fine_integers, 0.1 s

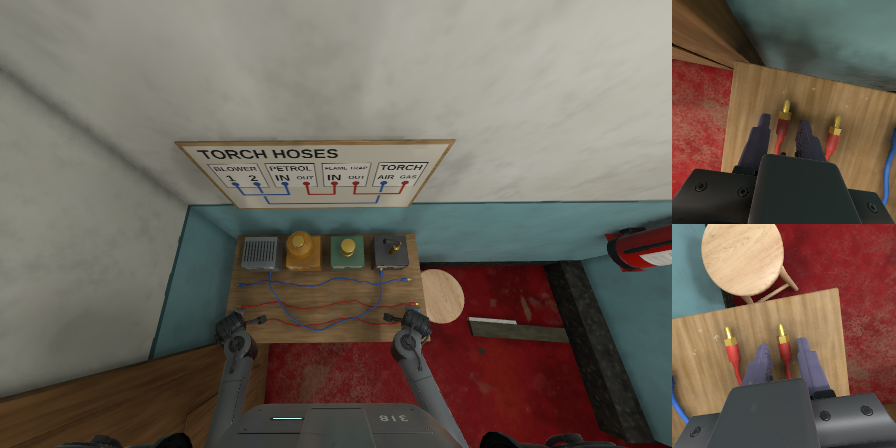R 182 -298 825, 0 -29 -96, -100 -1 0, 32. L 173 371 826, -1 29 -96, 100 2 0, 32. Base. Head 0 69. Camera 216 0 1757, 36 0 -93, 0 -100 0
18209,-29813,82497,20735,-20519,3038,3185,17293,37108,82617,-20418,-20814,-2976,3167,0,0,0,-24,11979

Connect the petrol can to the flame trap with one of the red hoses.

18093,-29838,81783,20735,-20537,3044,3185,17235,37076,81844,-20430,-20809,-2986,3167,-7,1,-1,-30,11978
